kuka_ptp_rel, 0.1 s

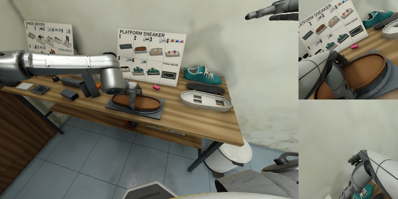R joints 10 83 50 132 -125 96 -58, 475 -456 417, 93 22 -30, 24 -97 4, 104, tips 9 -10 133, 25 112 135, 7 113 135, -11 113 131. L joints 90 41 -84 107 -121 57 -105, 555 -51 32, -5 -12 -99, -91 41 -1, 84, tips 11 -2 134, 26 -103 135, 8 -103 136, -10 -103 131. Torso joints 565. Base. Camera 133 -21 484, 67 -15 -73, -23 -97 0

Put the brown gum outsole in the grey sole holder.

L: GRIP(91.8)
L: SET_thumb({thumb_x -0.5, thumb_y 3.7, thumb_z 0.0})
L: SET_index({index_x 0.4, index_y -3.0, index_z -0.1})
L: SET_middle({middle_x 0.4, middle_y -3.4, middle_z 0.0})
L: SET_ring({ring_x 0.0, ring_y -3.0, ring_z 0.0})
